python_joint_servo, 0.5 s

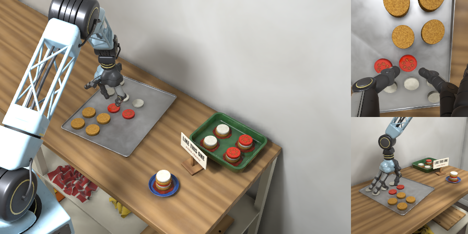R joints -27 55 14 88 -17 39 -51, 663 446 925, 0 1 -100, -16 99 1, 43, tips 0 -35 176, 30 125 157, 0 32 178, -30 125 157. Torso joints 641. Base. Camera -40 -786 2195, 46 54 -70, 76 -64 1
arm.servo_j([-0.474, 0.960, 0.240, 1.534, -0.304, 0.672, -0.883])
arm.gripper.move(0.043)
arm.move_thumb(0.000, -0.035, 0.176)
arm.move_index(0.030, 0.125, 0.157)
arm.move_middle(0.000, 0.032, 0.178)
arm.move_ring(-0.030, 0.125, 0.157)
torso.move(0.641)
base.move(0.000, 0.000, 0.000)

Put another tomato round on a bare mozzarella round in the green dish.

arm.servo_j([-0.477, 1.007, 0.230, 1.524, -0.314, 0.635, -0.880])
arm.gripper.move(0.033)
arm.move_thumb(0.000, -0.030, 0.176)
arm.move_index(0.030, 0.124, 0.157)
arm.move_middle(0.000, 0.027, 0.178)
arm.move_ring(-0.030, 0.124, 0.157)
